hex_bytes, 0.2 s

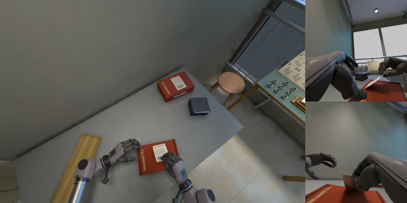R 56 763 45, -66 49 57, 5 -73 68, 0, tips 16 41 124, 21 52 125, 5 55 124, -12 63 121, -30 55 109. L -86 751 77, 86 49 12, -31 70 -64, 70, tips 15 -5 125, 24 -89 126, 5 -90 126, -15 -89 122, -36 -87 110. Base. Head 0 63. Camera 905, 0 89 45, 100 0 0

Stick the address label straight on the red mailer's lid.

7E0753808800800800FFF8008008008008008008008008008008008008008008008596ED9F487D7FD977465800800800800800800800800800800800800800800800800800800800800
